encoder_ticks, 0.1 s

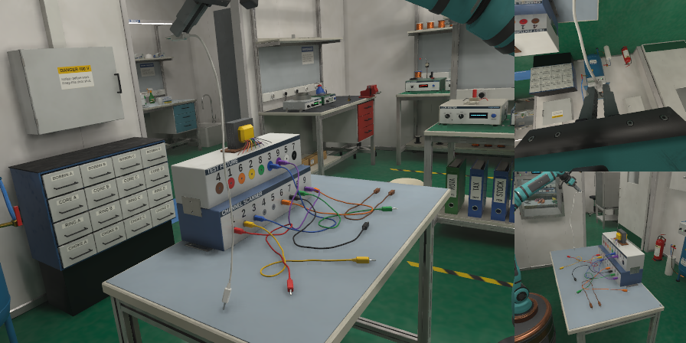R joints -34 -5 71 -12 68 15, 608 322 550, 70 25 -67, -33 94 1, 12. Camera -41 804 481, 68 -68 -26, -72 -69 -9
1659,1987,2856,1917,2820,2215,12

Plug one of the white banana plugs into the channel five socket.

1740,1958,2929,1943,2775,2180,0
